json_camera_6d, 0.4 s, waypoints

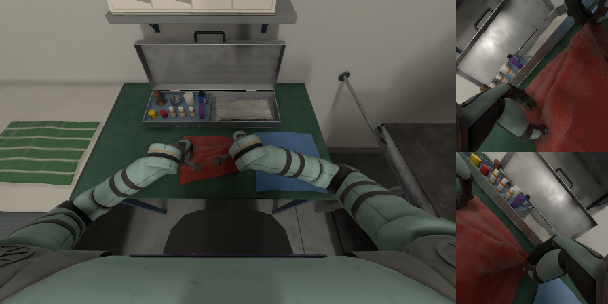R 35 -15 554, 0 40 92, 0 -92 40, 1, tips 14 36 102, 18 49 104, 4 50 104. L -146 16 576, 0 47 88, 0 88 -47, 37, tips 12 -15 104, 18 -64 105, 3 -65 105. Base. Head 0 54. Camera 542, 0 -47 -88
{"right": {"position": [0.035, -0.015, 0.554], "rotation": [-1.000, 0.002, -0.003, -0.003, -0.915, 0.403], "gripper": 0.001, "thumb": [0.014, 0.036, 0.102], "index": [0.018, 0.049, 0.104], "middle": [0.004, 0.050, 0.104]}, "left": {"position": [-0.146, 0.016, 0.576], "rotation": [1.000, 0.005, 0.000, -0.004, 0.883, -0.470], "gripper": 0.037, "thumb": [0.012, -0.015, 0.104], "index": [0.018, -0.064, 0.105], "middle": [0.003, -0.065, 0.105]}, "base": [0.000, 0.000, 0.000], "head": [0.001, 0.950]}

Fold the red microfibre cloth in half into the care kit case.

{"right": {"position": [0.035, -0.015, 0.554], "rotation": [-1.000, 0.002, -0.003, -0.003, -0.915, 0.403], "gripper": 0.000, "thumb": [0.016, 0.055, 0.093], "index": [0.017, 0.035, 0.098], "middle": [0.004, 0.042, 0.101]}, "left": {"position": [-0.145, 0.016, 0.578], "rotation": [1.000, 0.004, -0.002, -0.004, 0.883, -0.469], "gripper": 0.038, "thumb": [0.012, -0.014, 0.104], "index": [0.018, -0.065, 0.105], "middle": [0.003, -0.065, 0.105]}, "base": [0.000, 0.000, 0.000], "head": [0.002, 0.950]}
